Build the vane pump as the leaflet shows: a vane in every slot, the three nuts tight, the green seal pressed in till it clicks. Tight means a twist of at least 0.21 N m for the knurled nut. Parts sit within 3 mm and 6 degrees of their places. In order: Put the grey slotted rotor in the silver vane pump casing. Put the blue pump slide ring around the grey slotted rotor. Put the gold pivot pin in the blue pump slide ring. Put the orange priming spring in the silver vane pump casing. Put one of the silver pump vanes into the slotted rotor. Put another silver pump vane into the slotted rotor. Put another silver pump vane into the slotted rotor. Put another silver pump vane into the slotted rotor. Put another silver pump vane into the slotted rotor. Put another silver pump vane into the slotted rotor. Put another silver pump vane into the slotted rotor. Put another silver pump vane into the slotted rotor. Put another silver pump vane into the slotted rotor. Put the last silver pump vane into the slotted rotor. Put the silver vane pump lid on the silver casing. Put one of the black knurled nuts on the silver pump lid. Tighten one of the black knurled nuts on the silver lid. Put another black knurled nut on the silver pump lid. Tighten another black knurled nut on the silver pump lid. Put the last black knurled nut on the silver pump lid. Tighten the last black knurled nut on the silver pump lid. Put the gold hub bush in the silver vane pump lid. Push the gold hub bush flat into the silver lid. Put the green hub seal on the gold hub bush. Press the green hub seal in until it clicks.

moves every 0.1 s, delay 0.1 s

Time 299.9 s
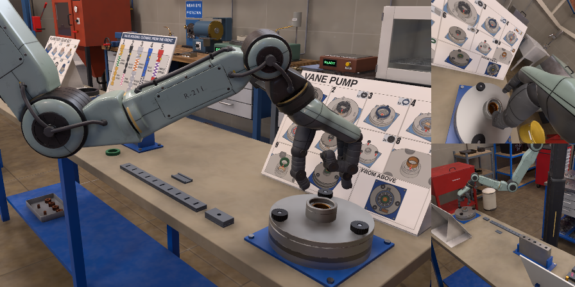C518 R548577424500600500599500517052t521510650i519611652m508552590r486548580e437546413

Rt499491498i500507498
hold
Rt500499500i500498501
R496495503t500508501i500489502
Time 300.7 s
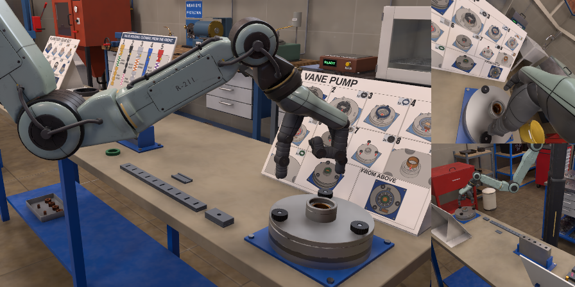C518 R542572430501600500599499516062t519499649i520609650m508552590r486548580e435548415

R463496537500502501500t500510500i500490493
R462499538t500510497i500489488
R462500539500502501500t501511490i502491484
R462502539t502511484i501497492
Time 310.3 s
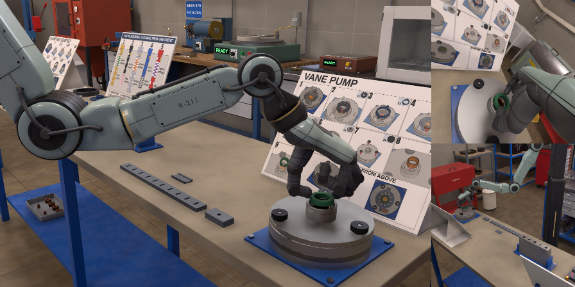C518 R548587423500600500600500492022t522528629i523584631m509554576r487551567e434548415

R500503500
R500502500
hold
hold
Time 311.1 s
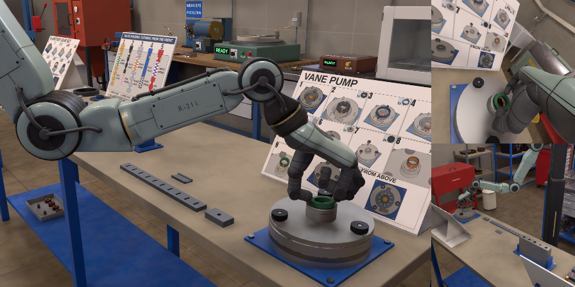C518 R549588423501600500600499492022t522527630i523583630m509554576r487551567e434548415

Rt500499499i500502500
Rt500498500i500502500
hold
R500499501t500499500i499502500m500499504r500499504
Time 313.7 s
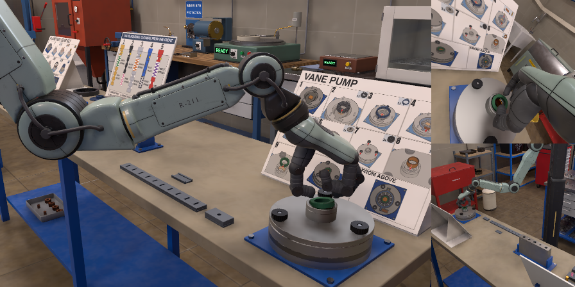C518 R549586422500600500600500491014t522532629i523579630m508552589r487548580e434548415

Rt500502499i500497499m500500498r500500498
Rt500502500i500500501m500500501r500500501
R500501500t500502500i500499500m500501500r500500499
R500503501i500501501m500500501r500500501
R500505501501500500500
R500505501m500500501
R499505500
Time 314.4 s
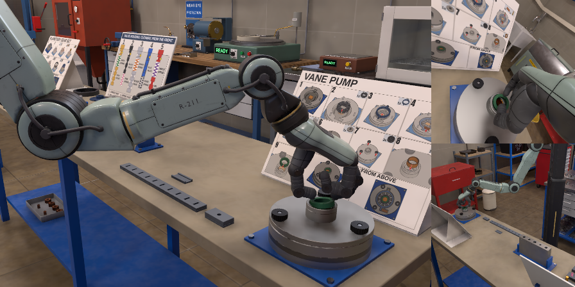C518 R549587423500600500600500492012t522534629i523578631m508552589r487548579e434548415

R499506500
hold
hold
hold
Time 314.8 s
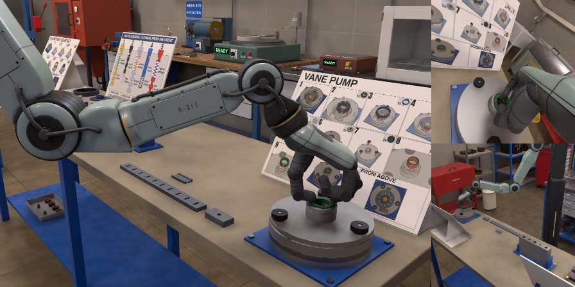C518 R549589423501600501600500491012t522534628i524578630m508552590r487548580e434548415

R499493501t500498500i499503500
R498481501t500494501i499507500
R493469500t500491502i499509500
R486463499t499491502i498510502
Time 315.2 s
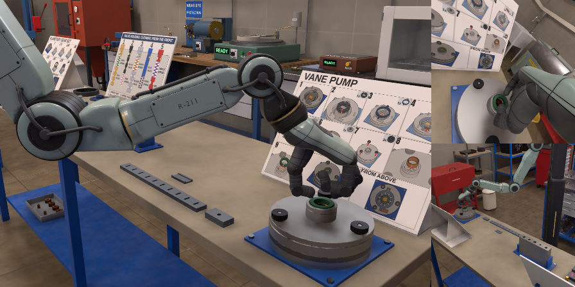C518 R548585423501600501600500491016t522532629i523581630m508552590r487548580e434548415

R481459499t496490507i498510507
R480458499t495489512i497510512
R481461499t498490514i498509515
R483465498t500492511
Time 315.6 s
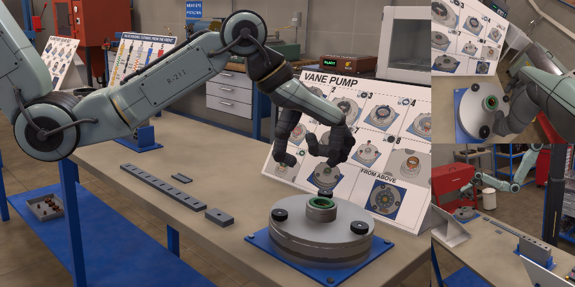C518 R541567423501600501600499491035t519519636i520595638m508552590r487548580e433549415

R487473499i500502505
R491481500t501496502
R495491500t500500501
R499497500
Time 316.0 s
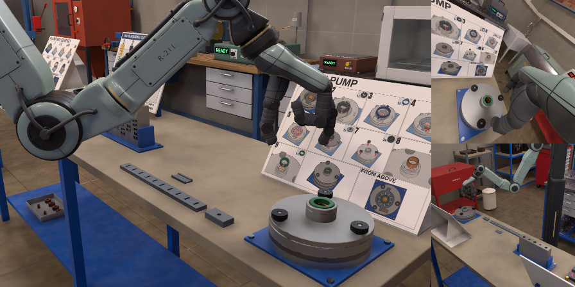C518 R535555422501600501600499491046t519511647i519600648m508552590r487548580e434548415

Rt500501500
hold
hold
hold
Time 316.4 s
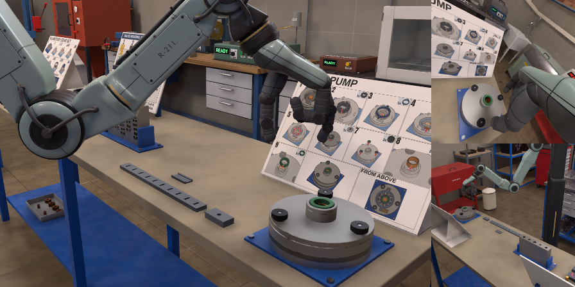C518 R534555423500600500600500492046t519511648i519600648m508552590r487548580e435548415

hold
hold
hold
hold
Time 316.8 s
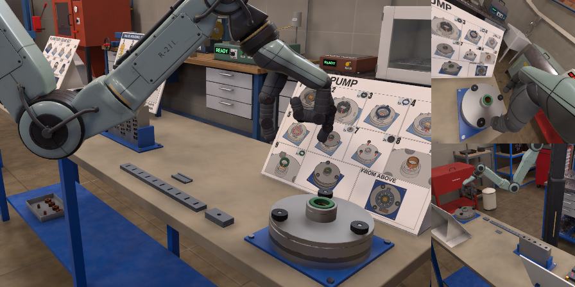C518 R534554422500600500600500492046t519511648i519600648m508552590r487548580e435548415

hold
hold
hold
hold
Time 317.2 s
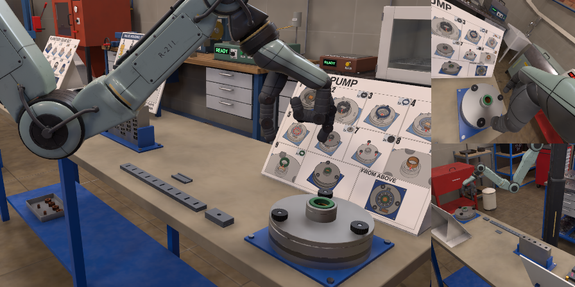C518 R534554422500600500600500492046t519511648i519600648m508552590r487548580e435548415

done
